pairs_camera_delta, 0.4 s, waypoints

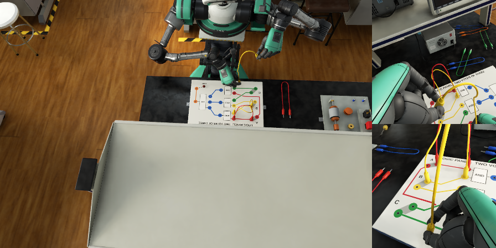R 297 -236 1505, 70 19 69, 2 96 -28, 1, tips 15 34 124, 17 56 126, 6 44 70, -10 40 62, -21 40 56. L 329 -311 1213, -30 33 89, 9 -92 37, 1, tips 15 -36 125, 16 -57 126, 7 -46 62, -10 -43 56, -22 -42 50. Base. Camera 1396, -8 -39 -92

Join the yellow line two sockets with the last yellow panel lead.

R: position x=+0 y=-2 z=-5 rotation rx=-0.2 ry=-0.1 rz=+0.1 grip=-1 thumb thumb_x=+2 thumb_y=+16 thumb_z=-5 index index_x=+2 index_y=-16 index_z=-6 middle middle_x=+0 middle_y=+0 middle_z=-4 ring ring_x=+0 ring_y=+0 ring_z=-4 little little_x=+0 little_y=+0 little_z=-2 | L: position x=+7 y=+12 z=+2 rotation rx=+0.0 ry=-0.3 rz=-0.3 grip=-1 thumb thumb_x=+1 thumb_y=-12 thumb_z=-3 index index_x=+2 index_y=+13 index_z=-4 middle middle_x=+0 middle_y=+0 middle_z=+0 ring ring_x=+0 ring_y=+0 ring_z=+0 little little_x=+0 little_y=+0 little_z=+0
